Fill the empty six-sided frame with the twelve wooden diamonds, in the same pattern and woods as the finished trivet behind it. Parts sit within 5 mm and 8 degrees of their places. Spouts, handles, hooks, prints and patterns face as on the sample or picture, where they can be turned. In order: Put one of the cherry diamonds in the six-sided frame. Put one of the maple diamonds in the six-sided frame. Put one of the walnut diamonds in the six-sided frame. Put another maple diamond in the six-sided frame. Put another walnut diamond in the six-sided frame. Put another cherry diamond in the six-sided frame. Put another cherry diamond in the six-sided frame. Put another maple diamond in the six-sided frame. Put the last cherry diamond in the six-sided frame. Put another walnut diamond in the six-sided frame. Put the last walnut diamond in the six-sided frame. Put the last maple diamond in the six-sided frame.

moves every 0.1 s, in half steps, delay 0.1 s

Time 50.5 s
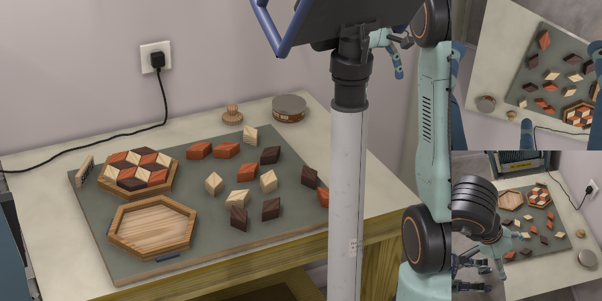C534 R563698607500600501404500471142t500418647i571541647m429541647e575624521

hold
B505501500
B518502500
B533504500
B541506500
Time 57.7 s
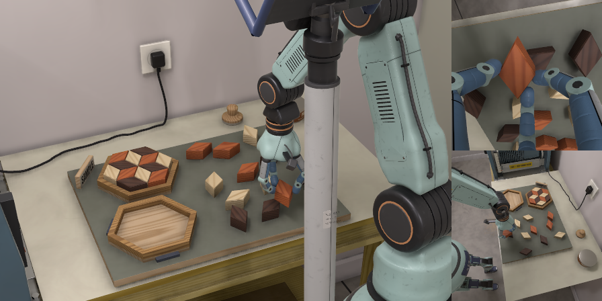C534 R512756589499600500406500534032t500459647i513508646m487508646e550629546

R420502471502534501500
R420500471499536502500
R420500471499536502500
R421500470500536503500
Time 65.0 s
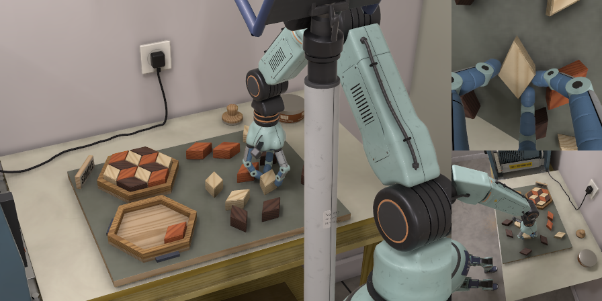C534 R511770620500600500433500574030t500459647i511508645m488508645e543645568

R500500500
R500494500
R497484497t500506499m502494499
R483464489502492501500
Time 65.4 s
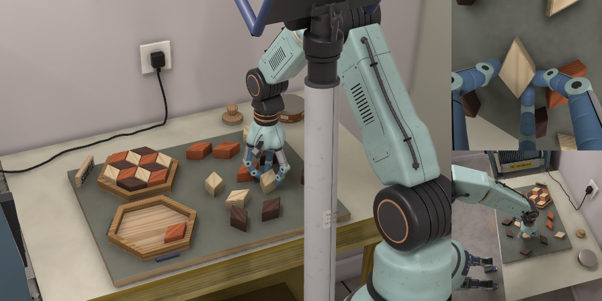C534 R511768620500600500433500574030t500459647i511508645m488508646e543644567

R468446479502484501500i499495499
R449442464500478500500
R433450453500476500500t500507498i501495499m500495498
R425470450502474501500
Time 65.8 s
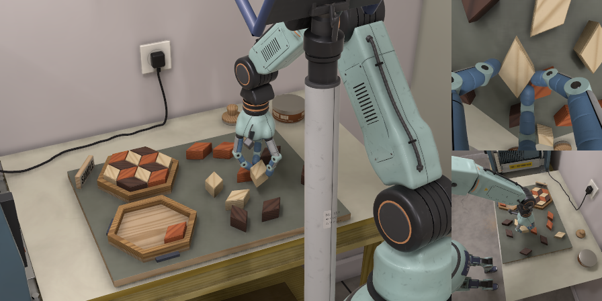C534 R503758614500600501424500565029t500458647i511507645m489507646e543640561

R425488447499472502500
R426498448499474502500
R425500450500474503500
R423500448500472503500
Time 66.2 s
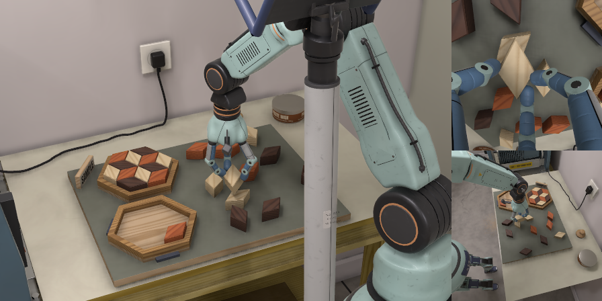C534 R484755602499600501411498546030t500458646i511506645m489507645e536639555

R426500448499474502500
R426502448499474502500
R426504448499474502500
R429508451499474502500
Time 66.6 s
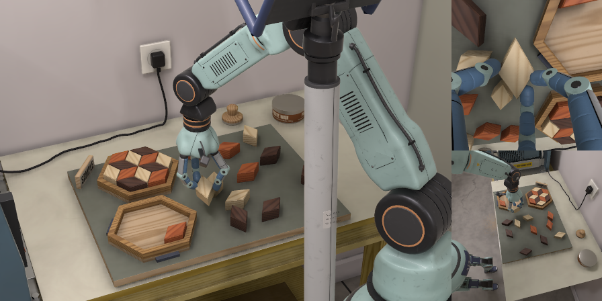C534 R467755590498600501404498527030t500458646i511506645m489507645e528642551

R439508458500476503500
R459508472500482503500
R480504486499490502500
R493502497499494502500
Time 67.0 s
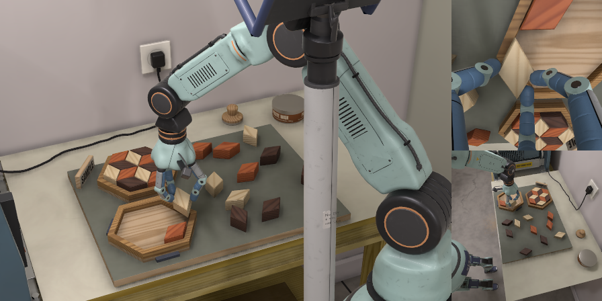C534 R458757583497600500401497514030t500458646i511506645m489507645e522644549

hold
R500500500
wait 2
R502502504492500501500
R501504508482498503500
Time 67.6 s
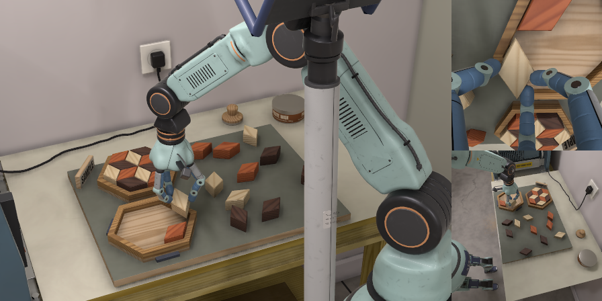C534 R458757583497600500401497513030t500458646i511506645m489507645e522644549

R502506510479498504500
R501508508482498503500
R500514503489500501500
R500518500494500501500
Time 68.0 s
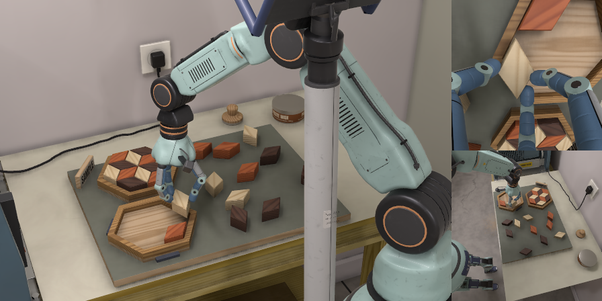C534 R458758585495599487401496512030t500458646i511506645m489507645e522648554

R500520497
R500522497
R500522497
R500520497
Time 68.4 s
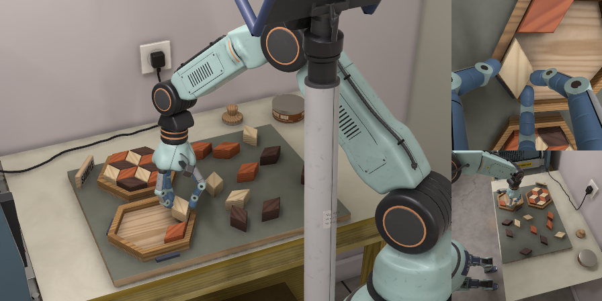C534 R458763584494599484401496512029t500459646i512507645m489507645e520650556

R500520497
R501516498
hold
Rm498495500
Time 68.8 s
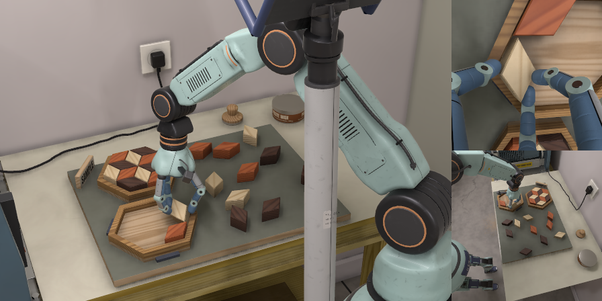C534 R457765584495599484401496512030t500459646i513508646m490508645e519651556

R502506501
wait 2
R498506499
R494506498
R490506497
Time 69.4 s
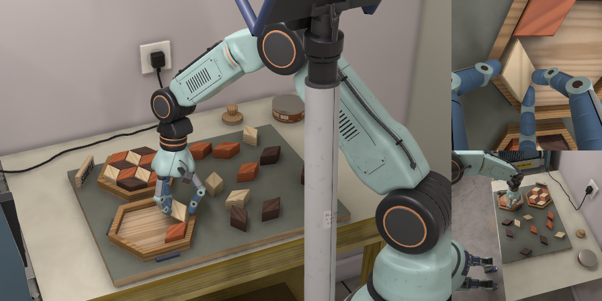C534 R457766583495599484401497512031t500459646i513508646m489508645e519651556

R487506497
R488504496
R490504497
hold
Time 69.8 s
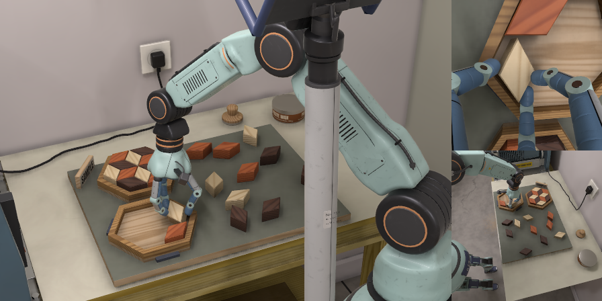C534 R455766583495599484401496512031t500458646i512507645m488507645e517653556

hold
R498504499
hold
Rt500493501i502501500m498501500
hold
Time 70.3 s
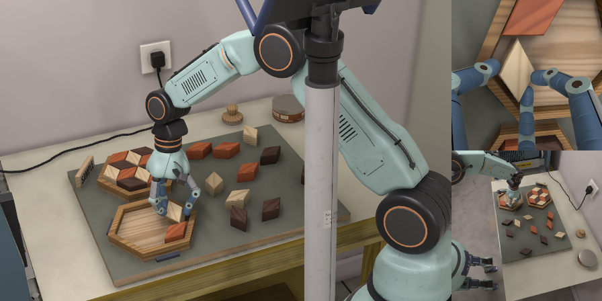C534 R454766583494599484401496512032t500456646i512507645m488507645e517653556

Rt500493501i502501500
Rt500494500i502501500m498501500
Rt500494500
Ri502501500m498501500
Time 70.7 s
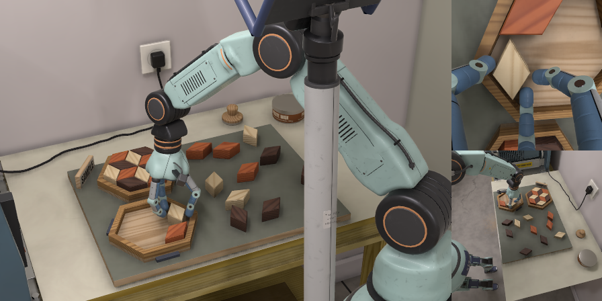C534 R454767583494599484401496512039t500451647i514508645m486508645e517653556

Rm498501500
Ri502501500
Rt500496500m498501500
Rt500496499
Ri502501500m498501500
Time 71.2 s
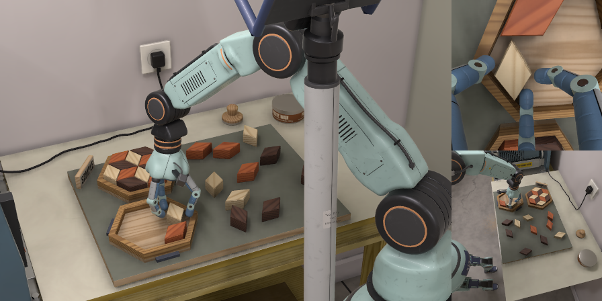C534 R454767583494599484401496512043t500450646i517509645m483509645e517653556

hold
Rt500494500i502501500m498501500
Rt500493500i502501500m498501500
Ri502501500m498501500
Rt500493500i502501500m498502500
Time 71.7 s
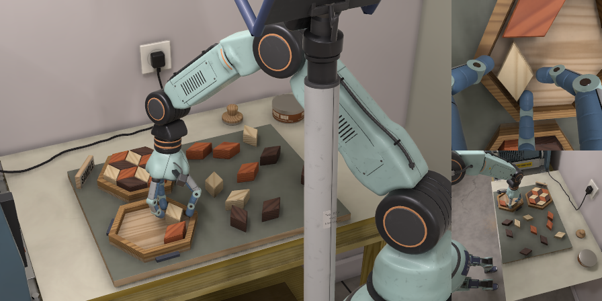C534 R454767583494599484401496512048t500448646i519511645m481511645e517653556

Rt500496500i502501500
Rt500499501i502501500
R499500502506500499500t500513501i499500502m502499502
R499502502515500494500i494497502m502499501
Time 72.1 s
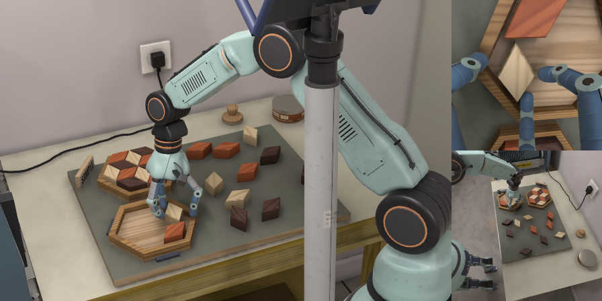C534 R454767583495599485401496512054t500443646i521512645m479512645e517653556

R497502500521502494500t500512500i497498502m503498501
R496502502521502494500t500512500i496498500m504497500
R497502503517502495500t500512500m504498500
R499502502
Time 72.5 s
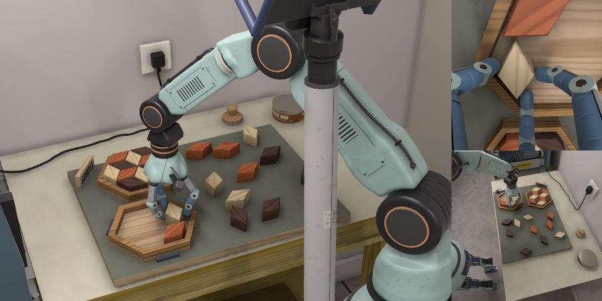C534 R454767583499600498401500513038t500459647i517510647m483510647e515652552

R500502500t500502499i495496498m505497498
R500504500t500503498i491493496m508493496
Ri492493496
Rt500508498i493493497
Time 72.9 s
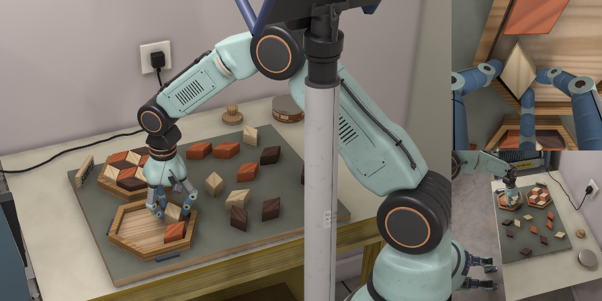C534 R454767584500600501401500513033t500460647i513509646m487509646e515652552

Ri496495498m503496498
Rt500508499i495495498m504496498
hold
R500498500
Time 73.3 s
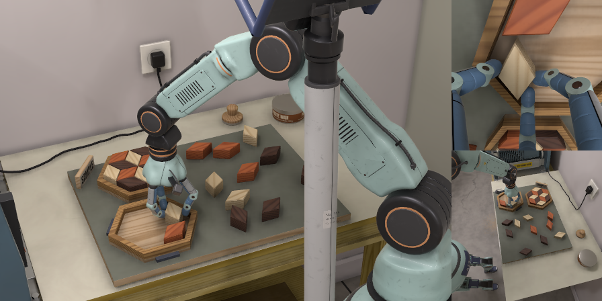C534 R454767584500600500401500513031t500460647i512509646m488509646e515652552

hold
hold
R502496501500498497500
R506496499498496493500
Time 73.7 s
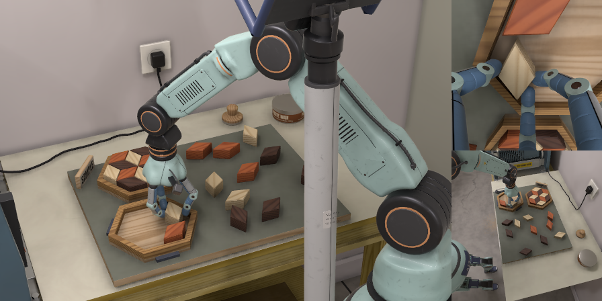C534 R454767584500600500401500513030t500460647i511509646m488509645e515652552

R510498498
R514500499498498496500
R514500499
R511502499
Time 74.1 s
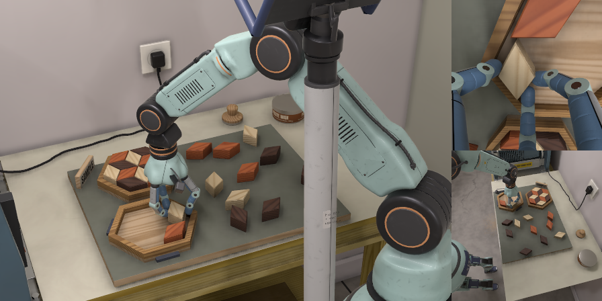C534 R456767583503600499401504511030t500460647i511509646m488509645e515652552

R508502499
R506502499
hold
Ri497494497
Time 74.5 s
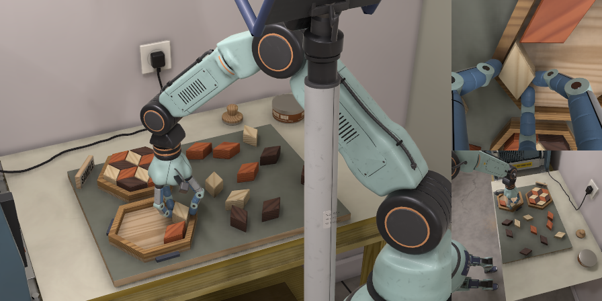C534 R458767583504600499401504511030t500460647i511509646m488509645e516651552

hold
hold
Rt500494501i502501500m498501500
hold
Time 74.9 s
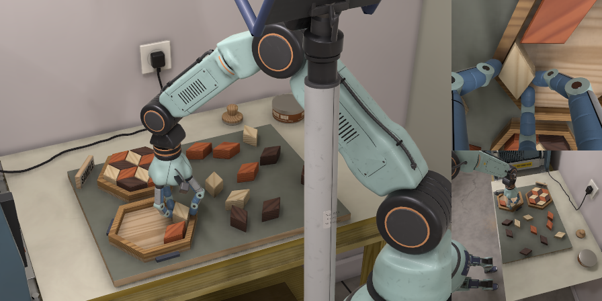C534 R458767583504600499401504511030t500459647i511509646m488509645e516651552

Rt500494501
Rt500494500i502501500m498501500
Rt500495500i502501500
Rt500496500m498501500
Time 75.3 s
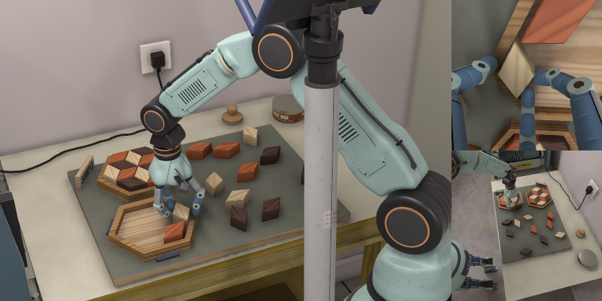C534 R458767583504600499401504511038t500452648i513510646m487510645e516651552

Rt500496500i502501500
Rt500497499i502500500m497500500
Rt500497499i503500500m497500500
Rt500497499i503500501m496501501
Ri503501501m496502501
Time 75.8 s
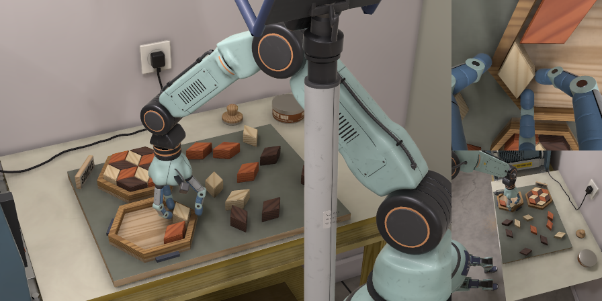C534 R458767583504600499401504511046t500446647i516511646m483510645e516651552

Ri503501501m496502501
R498500499
R494500495502500504500i503501500
R492500488501500508500i502501500
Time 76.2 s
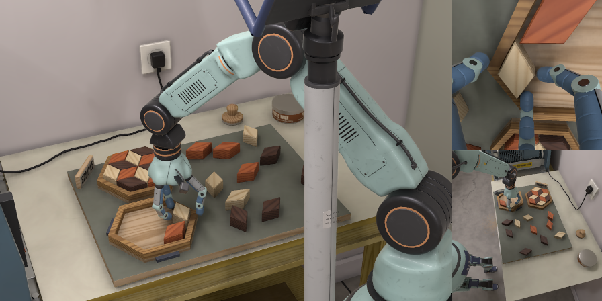C534 R458767583503600499401504511053t500444647i520511647m479512646e516651552

R492500475502500507500
R492500465
R492498460
R492498460
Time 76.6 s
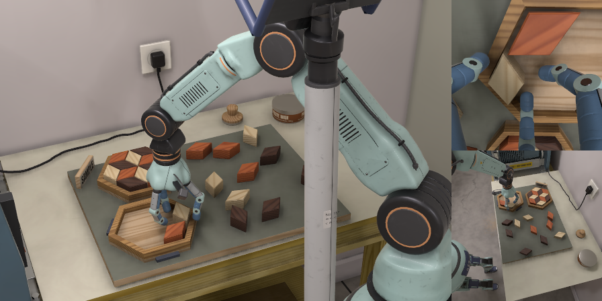C534 R456767578500600501401500511054t500444647i521512647m479512646e517649549

R495500471
R503500484
R509500492
R511500496
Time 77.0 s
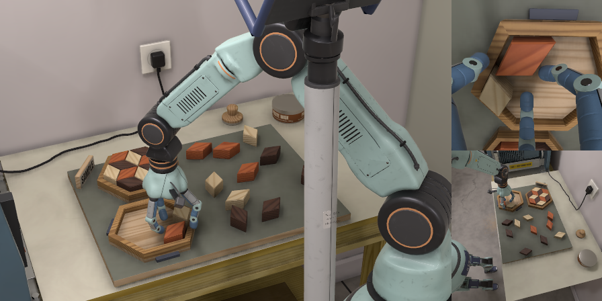C534 R455767572500600501401500511054t500444647i521512647m479512646e516647546

R508500499
R506500499
R503500500
hold
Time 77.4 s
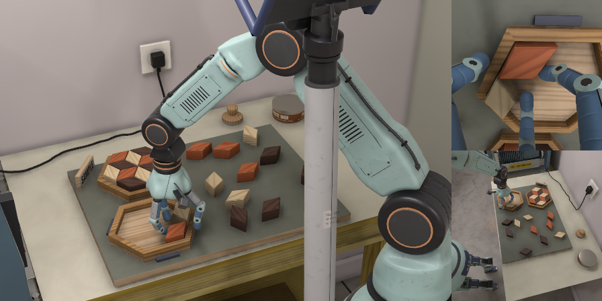C534 R457767571500600500401500511054t500444647i521512647m479512646e517646546

R496500502
R490500502
R492500501
hold
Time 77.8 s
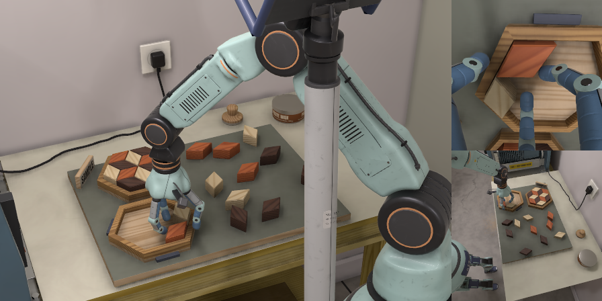C534 R456767571500600500401500511054t500444647i521512647m479512646e517647546

hold
hold
R500492500
R503482500
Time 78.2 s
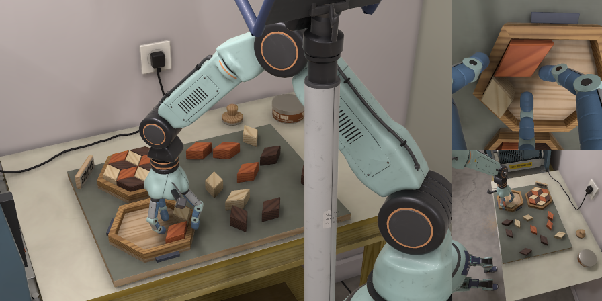C534 R456766571500600500401500511054t500444647i521512647m479512646e517647546

R515470504
R531464510
R555472518
R575488525498502499500
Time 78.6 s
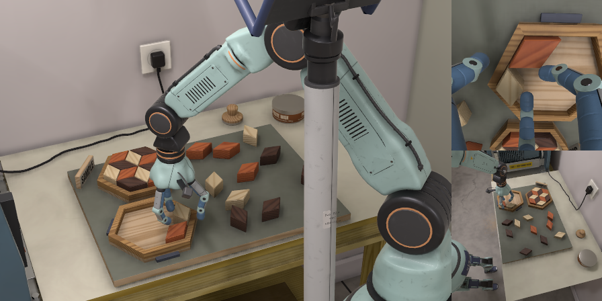C534 R461760573499600501401499511054t500444647i521512647m479512646e521643545

R585498528
R588500528
R590500529500500500500
R590500529
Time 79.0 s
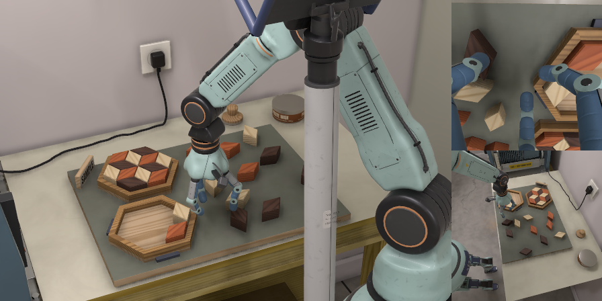C534 R482759580499600500401499512054t500444647i521512647m479512646e534636547

R591502530500502500500
R591506530
R582512525
R572516522
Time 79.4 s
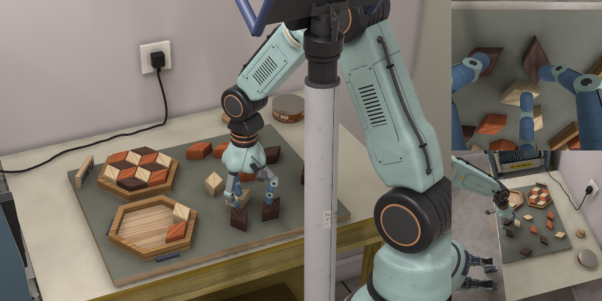C534 R499760585499600500401499513054t500444647i521512647m479512646e542633548

R549514516
R524508509
R509504505
hold
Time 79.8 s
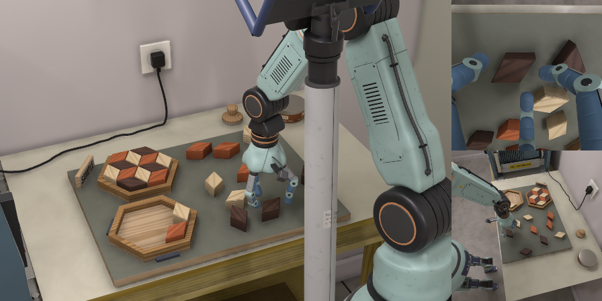C534 R509763588499600500401499513054t500444647i521512647m479512646e546632549

hold
hold
R500510500500502497500t500512500i496497500m504498500
R500522500t500513500
R499528502t500512500i495497500m504498500
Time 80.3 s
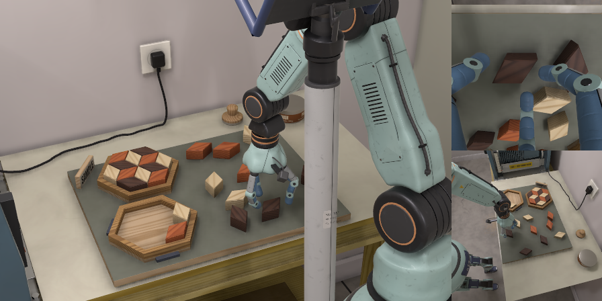C534 R509765588500600500401500513047t500450647i520511647m480512646e545633551

R500528500t500512500i496498500m504498500
R500520500t500512500m503498500
R500512500t500501499i498499499m501499499
Rt500503498i494495496m504496497
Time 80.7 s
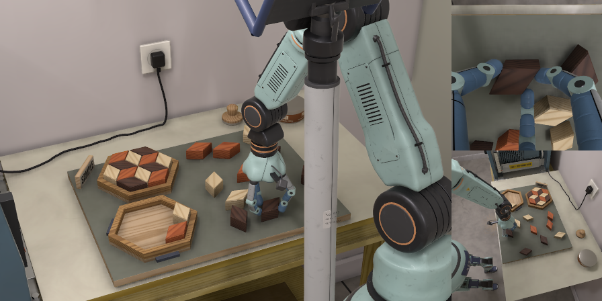C534 R509769589501600500401501513035t500461648i516510647m484511647e543635553

Rt500505498i493494496m505495497
Ri495494497
Rt500506499
Ri498495499m502497499
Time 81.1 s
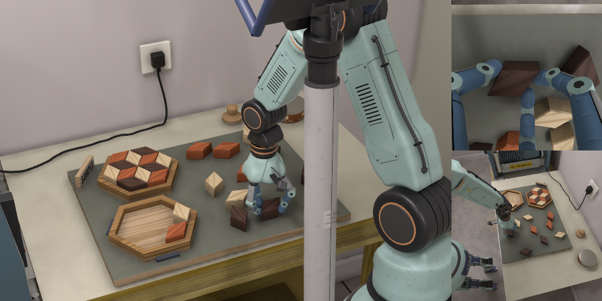C534 R509770589501600500401501513032t500460646i513509645m487509645e542635554

R500500500
R500494500
R497484497500502500500
R482464493500510500500
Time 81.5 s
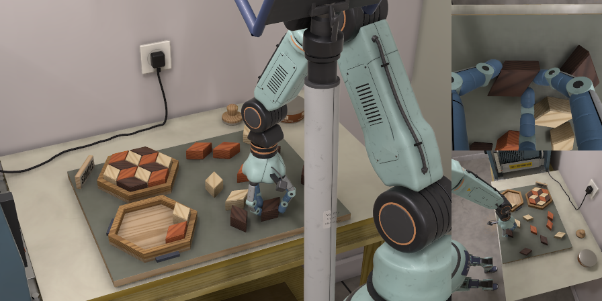C534 R509769588501600500401501514032t500459646i513509646m486509645e543635553

R464446487502520501500
R445442479502528501500i498494498m501496499
R429450471500532500500i495496497m504497498
R420468469500534500500
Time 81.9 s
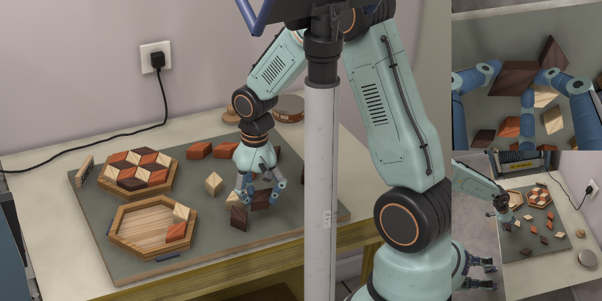C534 R499758585500600501405500530032t500459646i513509646m486509645e543631546

R420488469499534502500
R418496467499534502500
R416498468502534501500
R418500467502534501500i497495498m502497499
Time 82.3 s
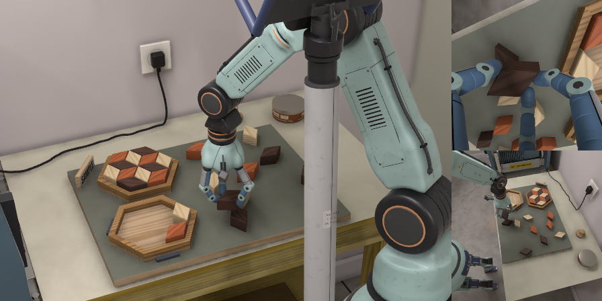C534 R483755578500600500414500551031t500459646i512509645m488509645e538633544

R417502466500534503500
R418502467500534503500
R418500467500534503500
R418500467502534501500
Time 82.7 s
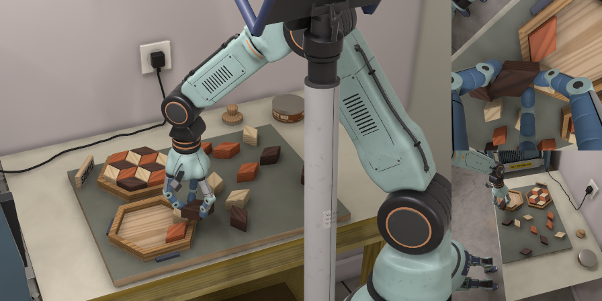C534 R463755570499600501432499573031t500459646i512509645m488509645e525639542

R418504467502534501500
R424508470502532501500i498494499m501496499
R436510474500530503500
R455508482500524503500
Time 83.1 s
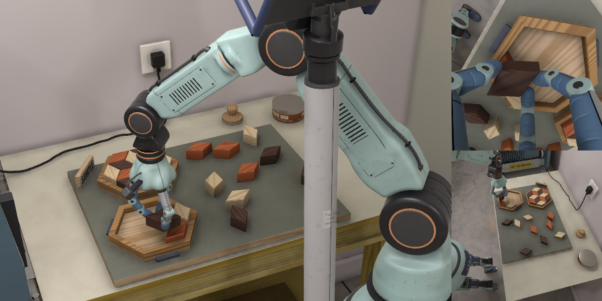C534 R448756564500600502450498587031t500459646i512509645m488509645e517644541

R478504490500514500500
R493502497
hold
R500500500499500502500
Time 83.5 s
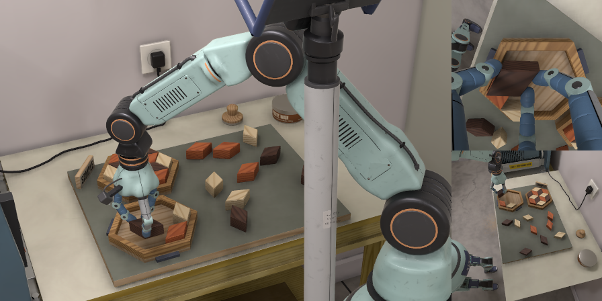C534 R441757561500600502461498592031t500459647i512509646m488508645e512648540

hold
hold
R500504503496496502500
R500508503493494502500
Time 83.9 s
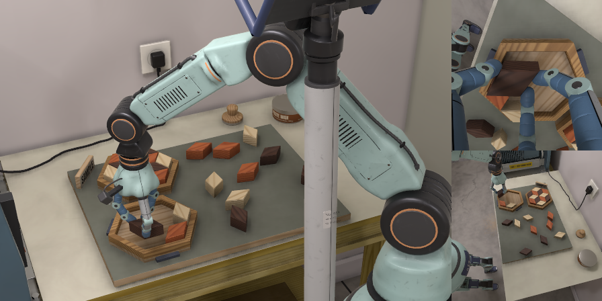C534 R441757561499600502461498592031t500459647i512509646m488508645e512648540

R499514502493496502500
R499518502
R500524500
R501526498498500499500i498494497m501497499
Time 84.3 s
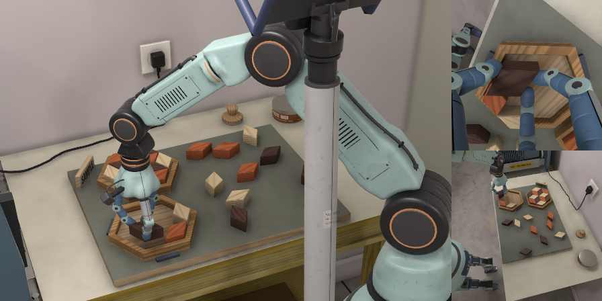C534 R441760562498600498458501591031t500459647i512509646m488508645e511650542

R500526500
R499522502
R500518500
R501512498
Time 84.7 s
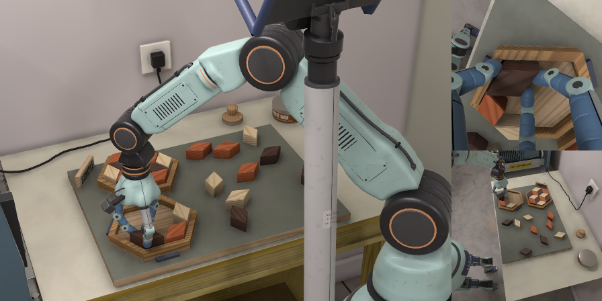C534 R441766562498600497458502591031t500459647i512508645m488508645e509652543

R500506500i499494499
hold
hold
hold
